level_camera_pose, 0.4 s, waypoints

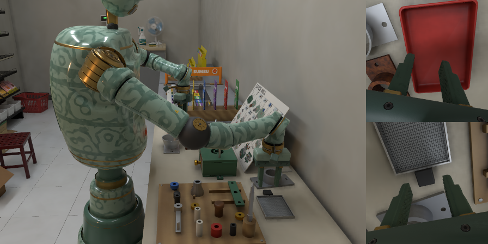R 290 558 931, -1 100 1, -100 -1 -3, 44. L 0 502 1464, 0 100 0, 45 0 89, 36. Base. Camera 1431, 0 34 94, 100 0 0
R572640483499600501400499497044 L500625616500600500545500589036 B500500500

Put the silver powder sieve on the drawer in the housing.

R573649484500600501400500496044
